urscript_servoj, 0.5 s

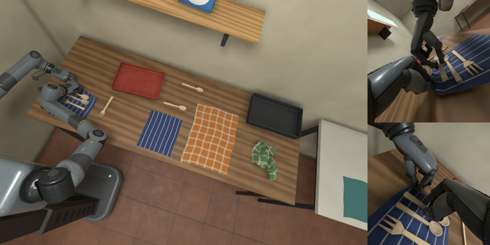R joints 47 8 -64 81 9 -85 80, 580 99 44, 0 0 -100, 99 -12 0, 6, tips 17 33 124, 24 56 125, 6 56 124, -13 42 58. L joints 50 33 -35 49 112 -79 -89, 632 143 30, -1 -38 -92, 3 92 -38, 0, tips 16 -41 124, 24 -48 124, 6 -45 124, -14 -43 56. Torso joints 706. Base. Camera 168 -585 1146, 35 -2 -94, 24 -96 11
servoj([0.8279, 0.1450, -1.1134, 1.4123, 0.1594, -1.4795, 1.3998]) # right
rq_move(238) # right
set_thumb([0.017, 0.033, 0.124]) # right
set_index([0.024, 0.056, 0.125]) # right
set_middle([0.006, 0.056, 0.124]) # right
set_ring([-0.013, 0.042, 0.058]) # right
servoj([0.8664, 0.5846, -0.6081, 0.8548, 1.9604, -1.3730, -1.5510]) # left
rq_move(255) # left
set_thumb([0.016, -0.041, 0.124]) # left
set_index([0.024, -0.048, 0.124]) # left
set_middle([0.006, -0.045, 0.124]) # left
set_ring([-0.014, -0.043, 0.056]) # left
set_torso([0.706])
set_base([0.000, 0.000, 0.0000])

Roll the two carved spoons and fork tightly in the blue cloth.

servoj([0.7858, 0.1527, -1.1312, 1.4820, 0.1269, -1.5226, 1.4214]) # right
rq_move(255) # right
set_thumb([0.018, 0.041, 0.121]) # right
set_index([0.024, 0.051, 0.123]) # right
set_middle([0.006, 0.052, 0.123]) # right
set_thumb([0.020, -0.067, 0.112]) # left
set_index([0.023, -0.034, 0.118]) # left
set_middle([0.006, -0.035, 0.117]) # left
set_ring([-0.013, -0.042, 0.057]) # left
set_base([0.000, 0.000, 0.0003])
